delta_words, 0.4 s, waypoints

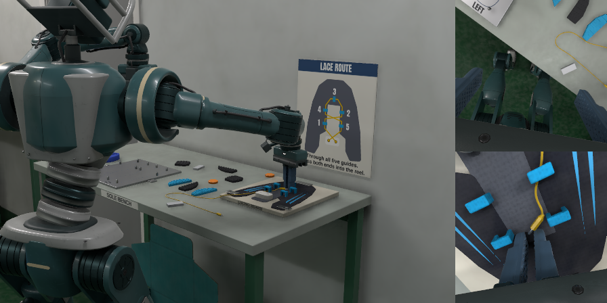R 194 514 1670, 0 100 -1, -57 1 82, 9. L -268 256 1667, 0 100 0, 94 0 -35, 110. Base. Camera 544, 0 23 97, 100 0 0

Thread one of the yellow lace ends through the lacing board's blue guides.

R left 7 up 1 near 5 tipnear 1 tipleft 1 open 4 L right 0 B500500500
